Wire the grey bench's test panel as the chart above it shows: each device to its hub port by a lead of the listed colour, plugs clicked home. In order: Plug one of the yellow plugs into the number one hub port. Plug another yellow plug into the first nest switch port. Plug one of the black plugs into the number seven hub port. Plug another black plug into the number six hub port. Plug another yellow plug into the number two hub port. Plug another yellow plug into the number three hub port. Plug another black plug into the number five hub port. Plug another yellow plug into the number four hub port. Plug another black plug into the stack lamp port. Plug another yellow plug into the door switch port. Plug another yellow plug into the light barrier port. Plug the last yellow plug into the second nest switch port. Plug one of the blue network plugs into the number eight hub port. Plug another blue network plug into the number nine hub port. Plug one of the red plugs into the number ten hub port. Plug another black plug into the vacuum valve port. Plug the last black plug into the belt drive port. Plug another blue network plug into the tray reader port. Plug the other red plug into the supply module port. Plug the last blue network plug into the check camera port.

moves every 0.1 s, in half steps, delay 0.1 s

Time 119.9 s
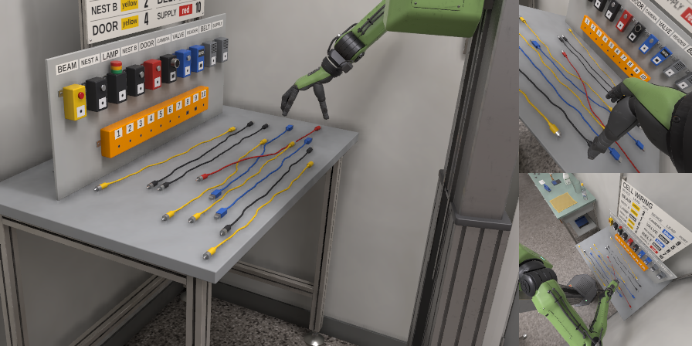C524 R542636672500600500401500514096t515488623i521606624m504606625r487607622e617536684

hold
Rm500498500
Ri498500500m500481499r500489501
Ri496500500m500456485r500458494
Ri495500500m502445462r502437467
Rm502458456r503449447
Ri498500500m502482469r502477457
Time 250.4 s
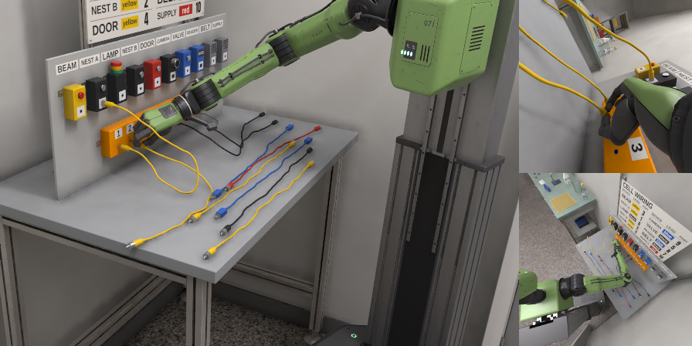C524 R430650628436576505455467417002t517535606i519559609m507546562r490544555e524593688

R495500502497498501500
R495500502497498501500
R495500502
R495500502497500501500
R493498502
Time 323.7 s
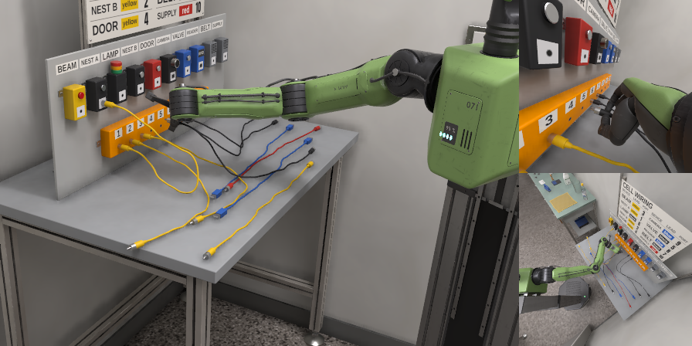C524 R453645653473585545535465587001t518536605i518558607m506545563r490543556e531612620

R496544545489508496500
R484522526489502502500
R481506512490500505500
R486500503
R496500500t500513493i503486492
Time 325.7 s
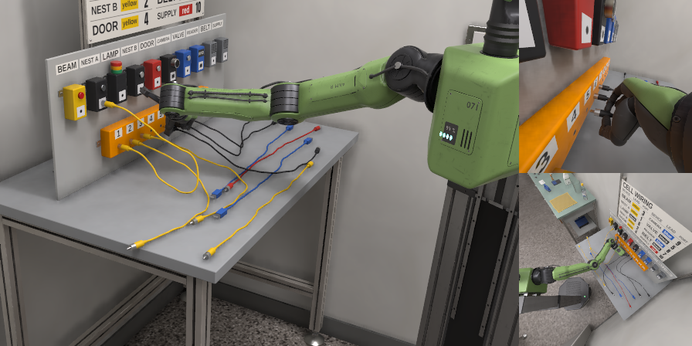C524 R448651661469588537549482585001t516536606i519559608m506545562r490544555e525611615

R492500504
R492500504497500503500
R493500502495500502500
R493500502t502509495i501491495m500500501r500499501
hold
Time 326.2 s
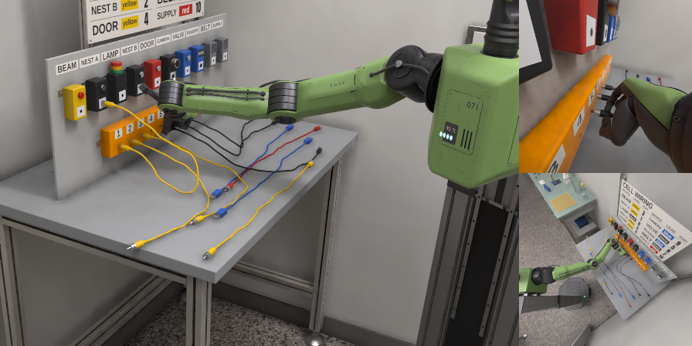C524 R447651662467588534549486586001t516536606i519559608m506545562r490544555e524610613

R496500500t502511494i501489494
R496500499t503513493i502487493
Rt503515492i502486492
Rt504517490i503483490
R491498501497498501500t503518489i499482488
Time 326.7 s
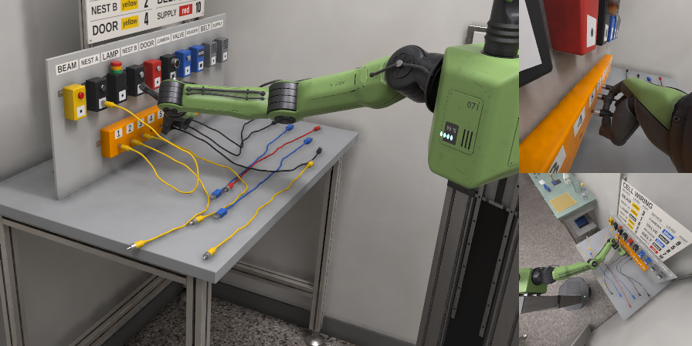C524 R447651662466588533549486586000t516537606i523559609m506545563r490543556e524610613

R487498500495498502500
R489498502494500504500t505517489
R488500504
R487502506497498503500
R485502505495498502500
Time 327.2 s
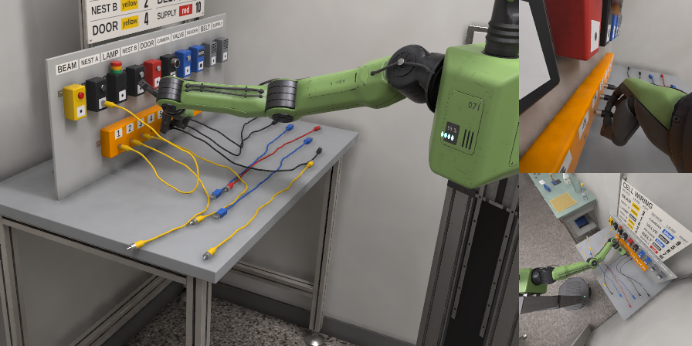C524 R445650662465588530549490587000t514537605i519559608m506545563r490543556e522609612

R485502505495498502500
R488502504495498502500
hold
hold
R495500502501498498500
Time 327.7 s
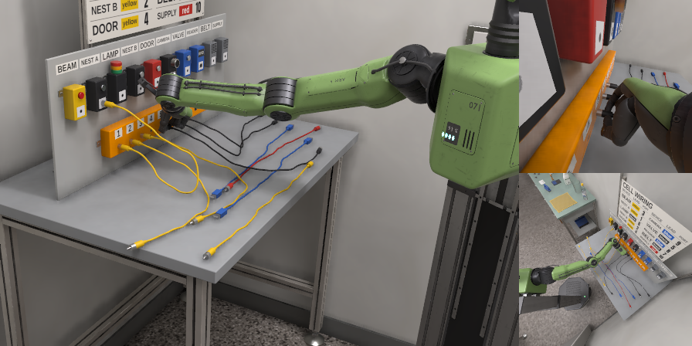C524 R444650662463589528549493587000t513537605i519559608m506545563r490543556e521608611

R498500499503500497500
R500500500
hold
hold
R500500500
R502502501503500499500
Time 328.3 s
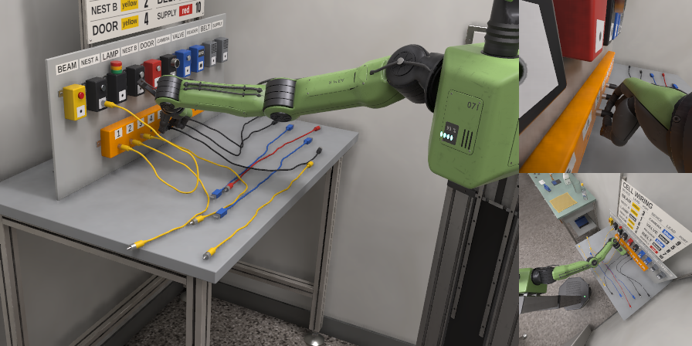C524 R444650662465589529549491587000t515536605i519559608m506545563r490543556e521609612

R499502502502498501500
R495502502499498502500
R492500505497498503500
R489502507497498503500
R487502506497498503500
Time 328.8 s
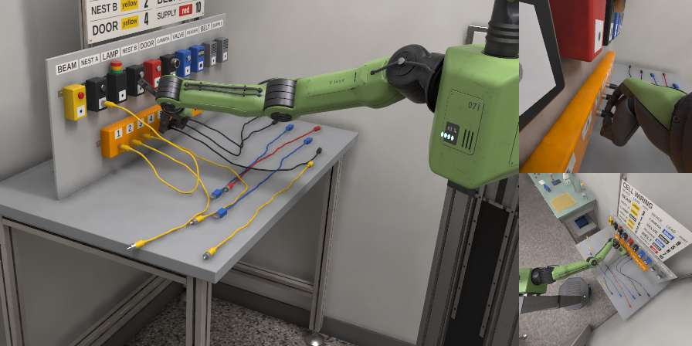C524 R444650662463589529549492587001t514536605i519558608m506545563r490543556e521608611

R486502508497498503500
R486502508
R489502507497498501500
R493502502501498498500
R497502501501500496500
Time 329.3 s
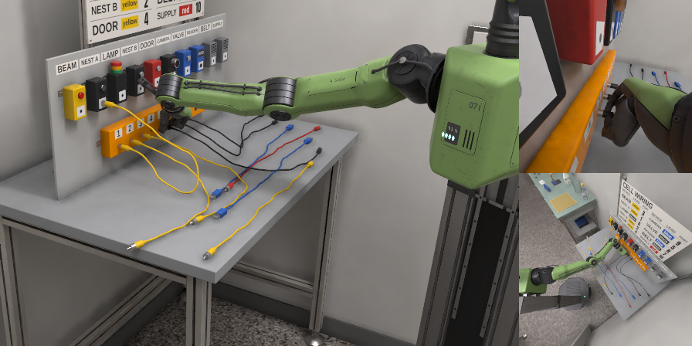C524 R443650662463588528549493587000t513537604i519559608m506545563r490543556e521608611

R499502502
R497502501
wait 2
Rt503509496i501491495
R497502503t499500500i500499500
Rt500498500i500501500
Rt500497500i500503500
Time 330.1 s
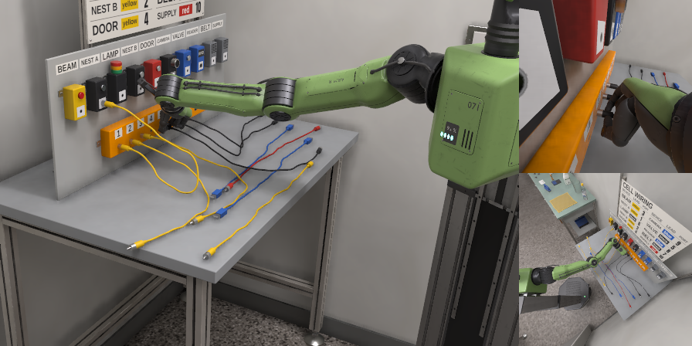C524 R443650662464589528549493587002t512536605i518559608m506545563r490543556e521608611

Rt501497501
Rt501498500
R503496497503500499500
R509488493505500498500
R514482492508502495500t502500500i500501500m500499504r500499503
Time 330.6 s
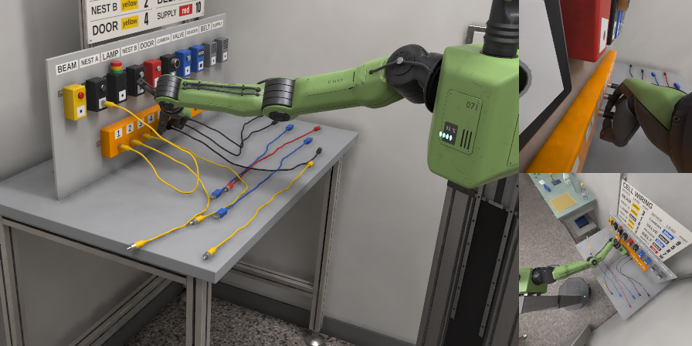C524 R443650662464589529549492587006t513532605i518562608m506545563r490543556e521608612

R517478489509502493500t503500501m500499506r500499505
R522470487514500492500t503499501m500500506r500499505
R528464481519498490500t502499501m500500506r500499506
R532460471523492485500t501496501i499503500m500499505r500499505
R533460457526482482500m500499504r500499504
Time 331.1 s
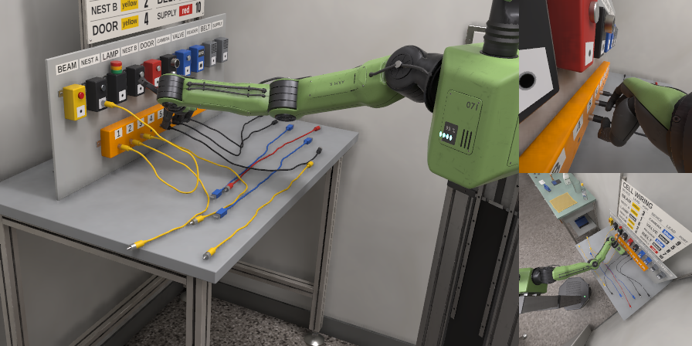C524 R450642658471587541546475585008t517531606i518563608m506544571r490541564e526610617

R530466447529472479500
R523476438527464478500m500500501
R517486432524458477500m500500501r500500501
R514496426521454478500
R516502423518452479500
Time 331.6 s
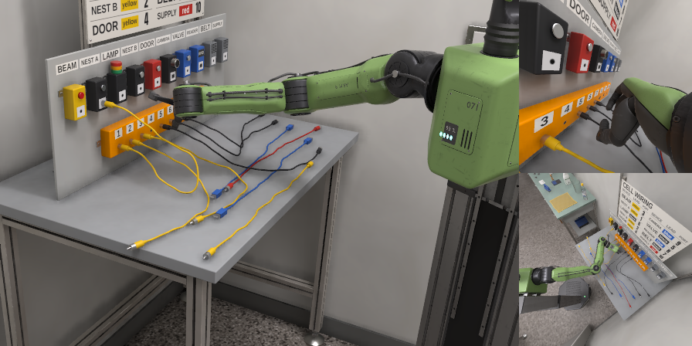C524 R456636643472581551511450586011t517528606i517565608m506543574r490540566e534608627

R518504417517452478500
R523504410514452480500
R528506402511450481500
R536508396507450481500
R544506393504450482500
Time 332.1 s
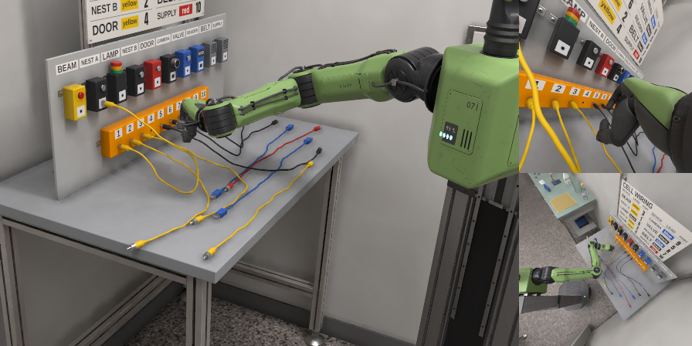C524 R461637622465580548470442575011t517528606i517566608m506543574r490540566e538604632

R548504394502452484500
R548502400497458486500
R542502415493464491500
R536502430494470493500
R528500448493478495500
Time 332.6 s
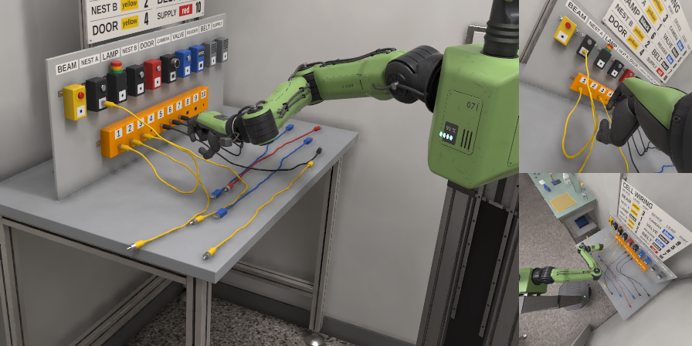C524 R473638596458585532437447557011t517528606i517566608m506543574r490540566e540603633

R521500461495486496500
R513500477496490499500
R506500489
hold
hold
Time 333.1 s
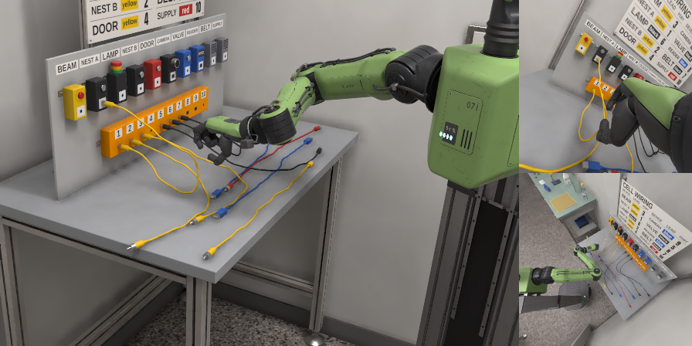C524 R476638590457586526432450553011t517528606i517566608m506543574r490540566e541604633

hold
B500500506
B500500520
R499500497 B500500538
B500500549
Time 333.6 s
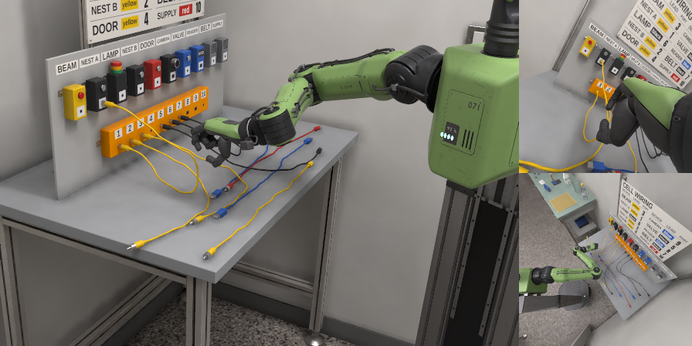C524 R473638579455586523428450548011t517528606i517566608m506543574r490540566e536604629

B500500549
B500500537
B500500518
hold
R501500503
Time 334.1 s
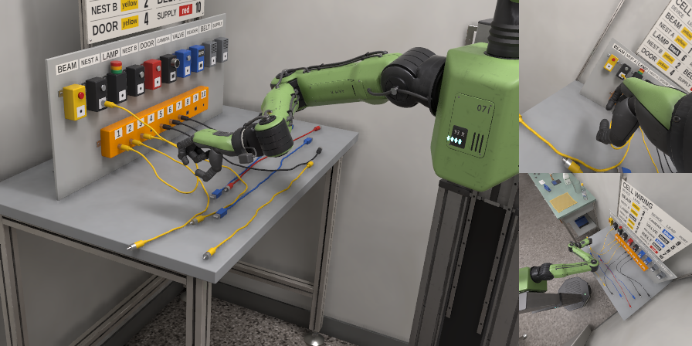C524 R470638566453586519424450542011t517528606i517566608m506543574r490540566e527604619

hold
hold
R501500498
hold
hold
R506506489494498498500
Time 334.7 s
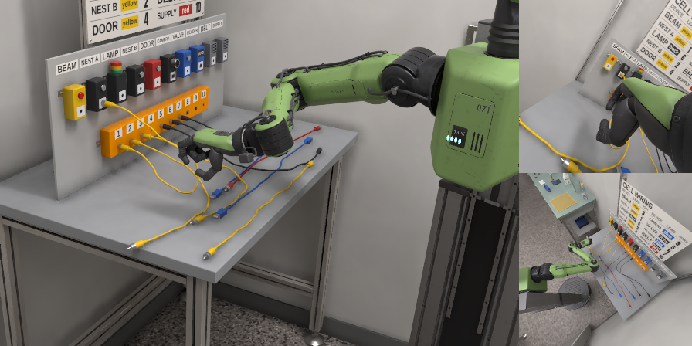C524 R470638566453586519424450542011t517528606i517566608m506543574r490540566e528604619

R510516478489494496500
R518526462481492495500
R524534451473490492500
R532546435464488489500
R539556423459488485500
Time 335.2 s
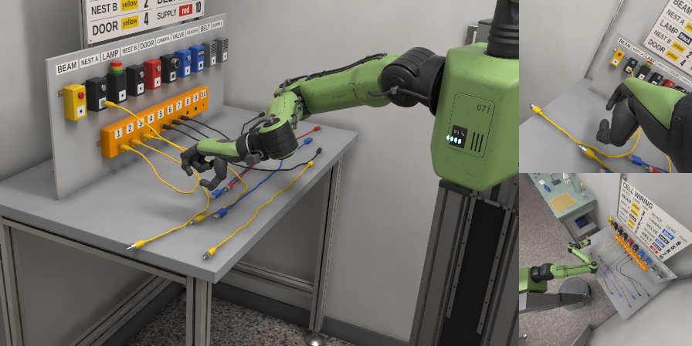C524 R476646555458591498418463545011t517528606i517566608m506543574r490540566e533615617

R542562420455488483500
R541560423457492484500
R537556435463494484500
R530548447471498487500
R522538463480498490500
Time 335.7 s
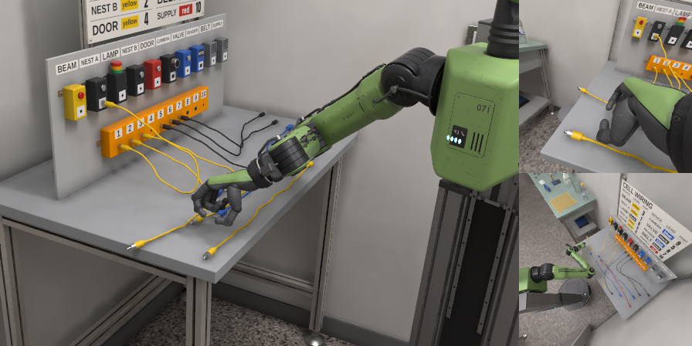C524 R485659537470590467412489547011t517528606i517566608m506543574r490540566e546635610

R515526476486500493500
R509514488
hold
hold
hold
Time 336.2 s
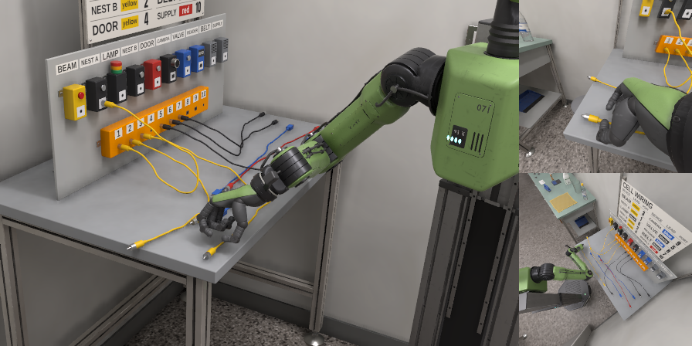C524 R487663533474588459412497548011t517528606i517566608m506543574r490540566e549639608

R496508492498498499500t500502499i500498499
R494516483498494499500t501506498i501495498m500500498r500500498
R489524477497494497500t501502499i501498499m499500500r500500499
R489528477497496497500t501506498i501495498m500500498r500500498
R494526483497496497500t500499501i500499501m500500501r500500501
R496522492499498497500t500503499i500496499m500500498r500500499
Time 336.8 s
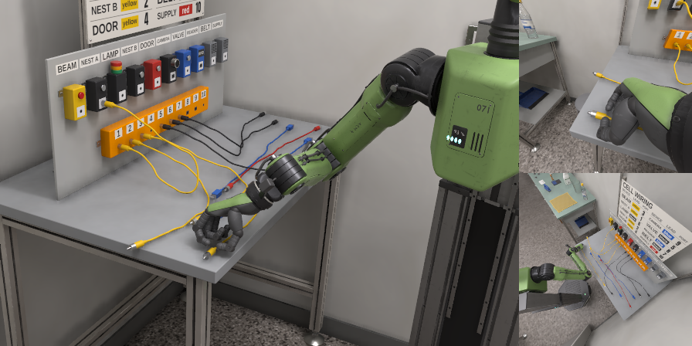C524 R485669528478587456410500544004t518533605i519561606m506543573r490541565e552644603

R498512499t500497502i499503502m500500502r500500501
R500506500r500500501
Rt499496502i499504502
Rt500505499i501496499m500501500r500500499
Rt501512495i502489495m500500497r500500497
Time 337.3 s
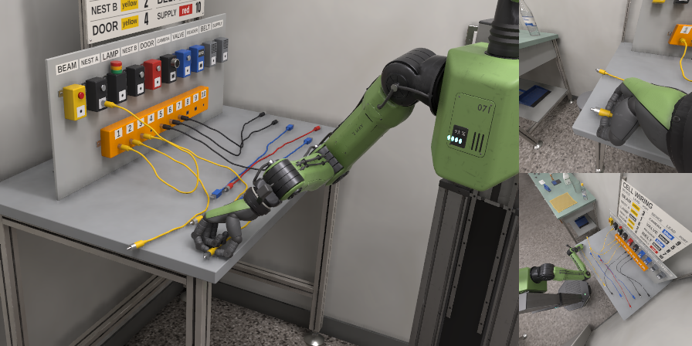C524 R485670527479587456410500544005t518533605i518561606m506543574r490540566e552645602

Rt501518491i503484491
Ri502485492m500500497r500500497
R499504502t501516492m500500497r500500497
Ri501485492m500500497
Rm500500497r500500497
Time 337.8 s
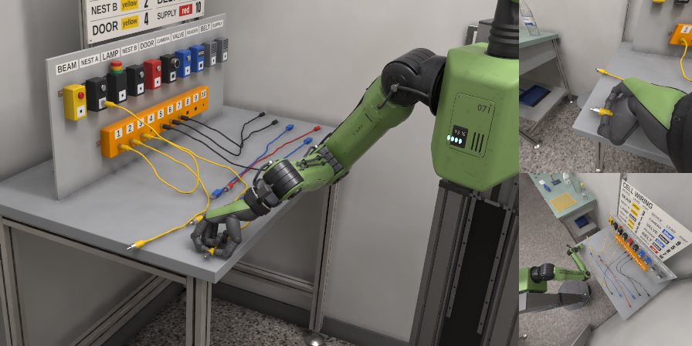C524 R485670527479587455410500544000t519537605i522559607m506543569r490541561e552645602

Rm500500497
Rm500500497r500501497
hold
R497494501m500501497r500501498
R499478502501500503500
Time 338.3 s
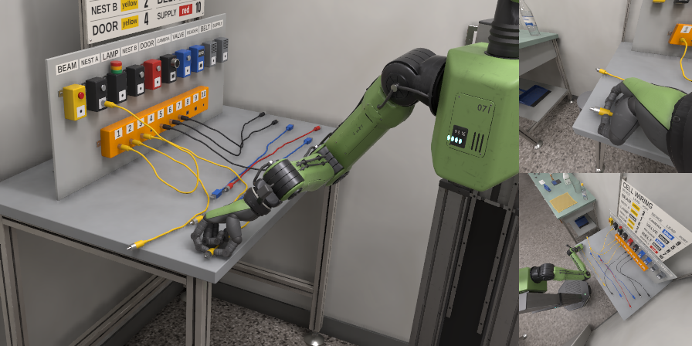C524 R485670527479587456410500544000t518537605i521559607m506544565r490542557e552645602

R493454502503498510500i500485491r500501499
R487436501503494514500t501510494i499489494m500501499r500501499
R470420500505492521500t501506497i499493497m500501499r500501498
R449412498507492526500t501505497i500494497
R426406494506498525500r500501500
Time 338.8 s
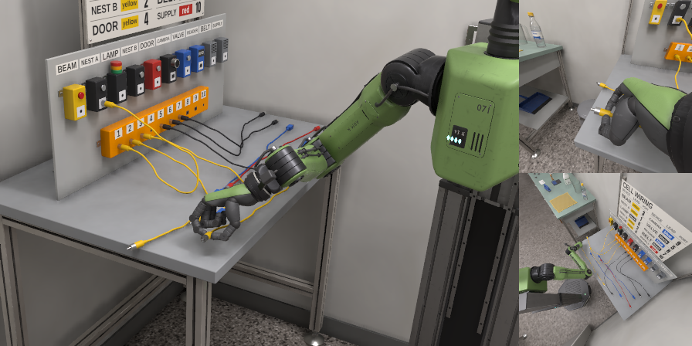C524 R479653528468585458409485539001t517536605i519559607m506545562r490543555e543638605

R413408487501506522500
R412412484494512517500
R416418484489514513500t501509496i502492496
R426428487488514508500t501511495i502490495
R437440492490512505500t501512493i502488493
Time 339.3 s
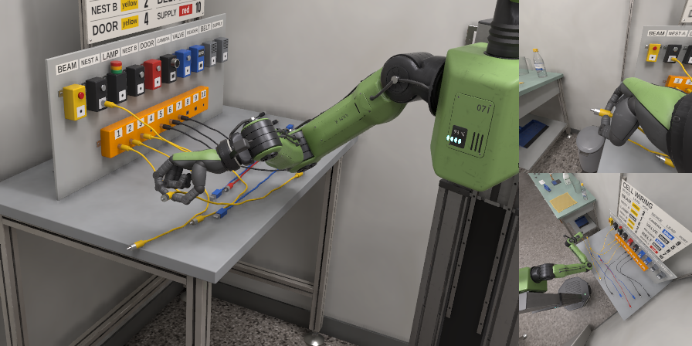C524 R459633524454578458415475547001t518536605i519559607m506545562r490544556e529635592

R455456494492510504500t501513493i502487493
R469470497493506502500t501508496i502491496
R483482500495504502500t500506497i501494497
hold
hold
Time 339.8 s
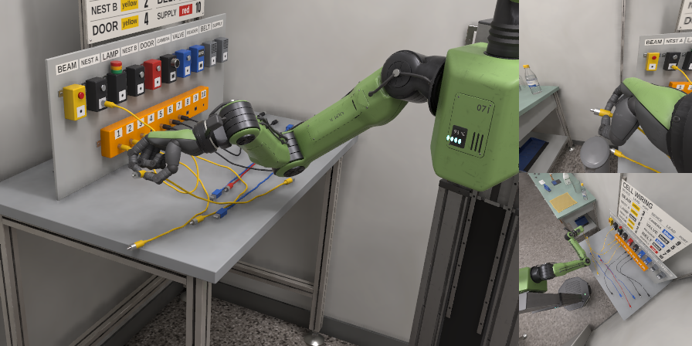C524 R449625523450575457419477554002t517536605i518559607m506545562r490544556e525633586

hold
hold
hold
hold
hold
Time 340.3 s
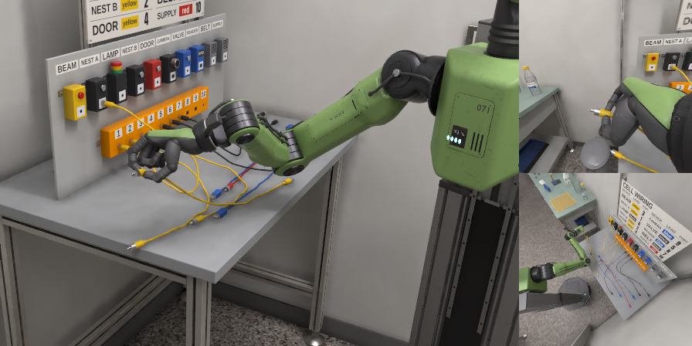C524 R450625523449575457419477554002t517536605i518559607m506545562r490544556e525633587

hold
B500500498
B500500488
B500500471
R500500504 B500500453
B500500440
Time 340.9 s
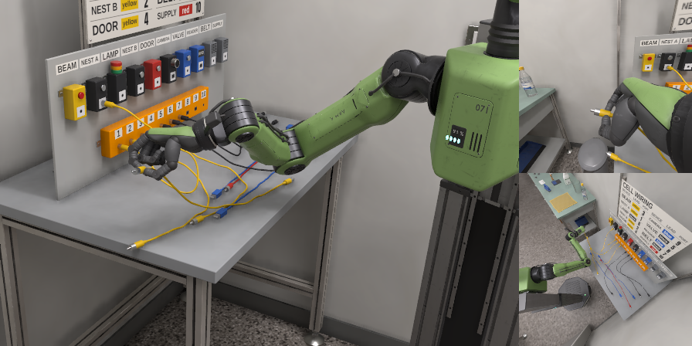C524 R449625532447575460422476558002t517536605i518559607m506545562r490544556e528633594

R501500503500500500500 B500500433
B500500431
R500500500 B500500434
B500500444
R500498500 B500500459
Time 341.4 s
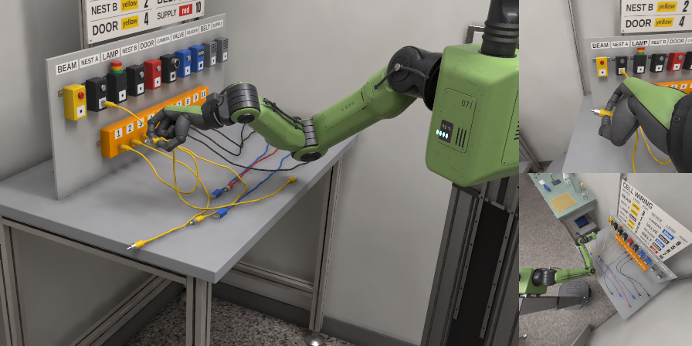C524 R451625574439575473438476575002t517536605i518559607m506545562r490544556e543633616

B500500477
R500498496
R500500496
Rt499506497
hold
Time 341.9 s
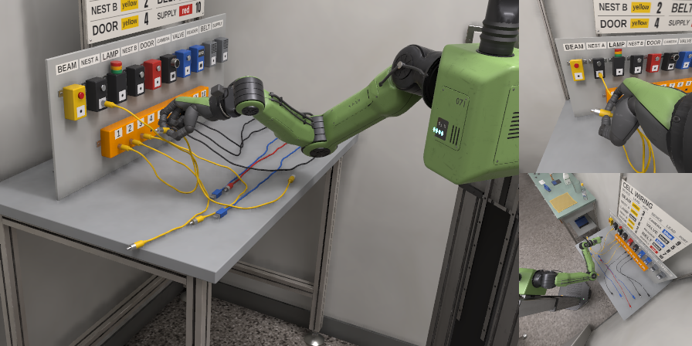C524 R453625584438575477442476578002t516536605i518559607m506545562r490544556e546633618

hold
Rt501508496i502492496
hold
R500498500
R494494504496504500500
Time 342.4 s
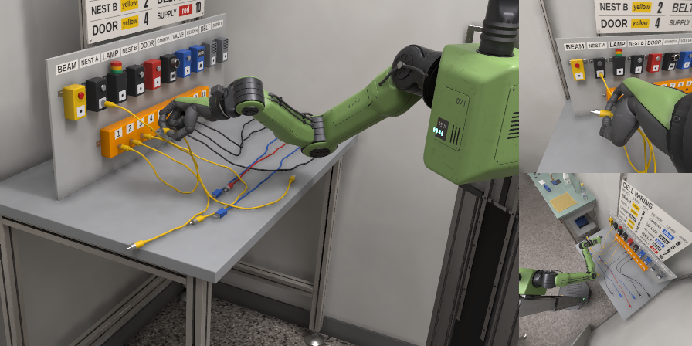C524 R453625584438575476442476578002t515536605i519559607m506545562r490544556e546633618

R489486513490510503500
R482480521486518503500
R478476530484522503500
R475474544480530503500
R474474559477538504500
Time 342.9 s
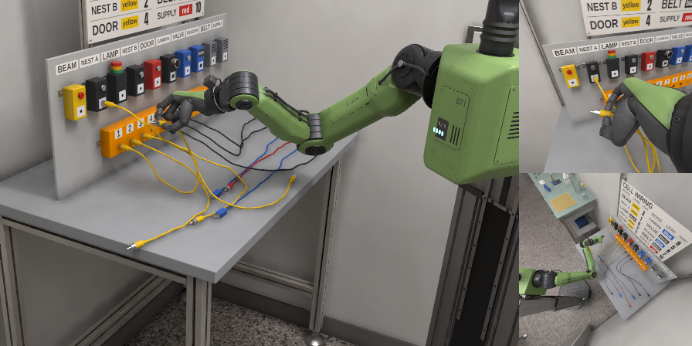C524 R448620590432570478456486589001t515536605i519559607m506545562r490544556e541630617

R475478574476544502500
R478484583477548500500
R481494587475550497500
R485506586476550495500t502509496
R491524588479550492500
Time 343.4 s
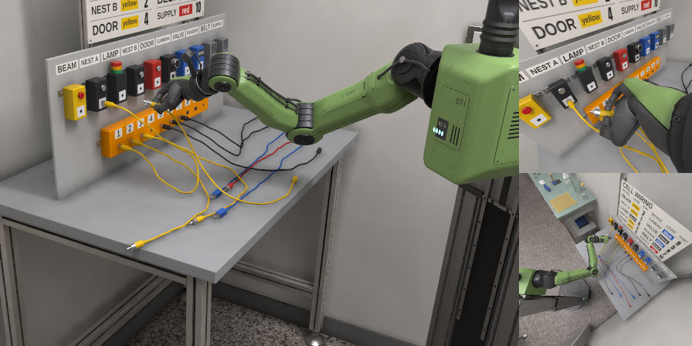C524 R443617609426567491492505600001t515536605i519559607m506545562r490544556e535623617

R495542590481548487500t502511494i501490495
R503562589486546480500t502513493i501488494
R515576587488542474500t503514492i502487493
R523586581494534470500t503516490i503485491
R527588576497526469500t503518489i503483490
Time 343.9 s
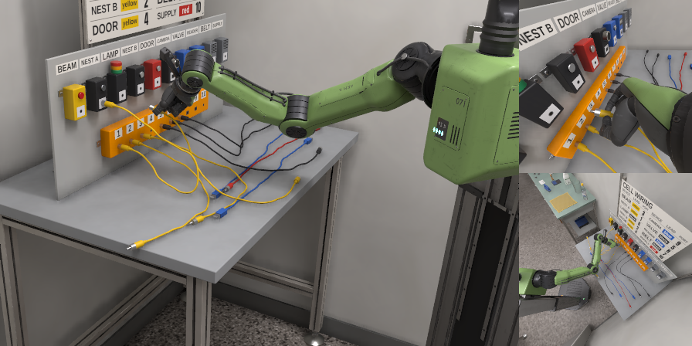C524 R444632632438578508534517593001t515536605i518558607m506545562r490544556e532620616

R523586566498518471500
R516578555498510478500i503484490
R501558539497504486500
R486536527494500493500
R479512516494500500500
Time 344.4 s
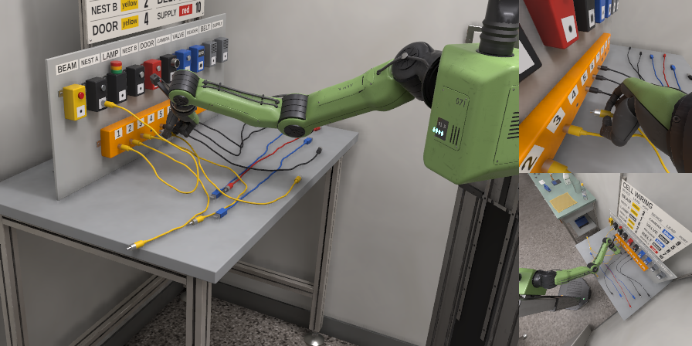C524 R447652647456589510546513588001t515536605i518558607m506545562r490544556e530618615

R482498508497500503500t505518489i503483490
R490494503499500504500t505516491i503485492
Rt504512494i502489494
Rt503508496i500493496r499500499
hold
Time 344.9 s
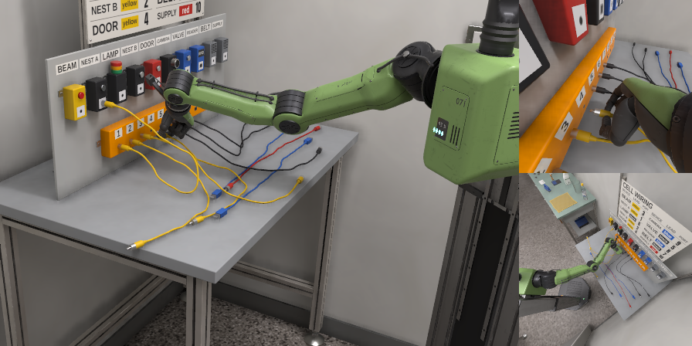C524 R444652648454588508546516588001t516536606i519558607m506545562r490544556e528617614

Rt502509496i501492496
Rr500500501
hold
hold
hold
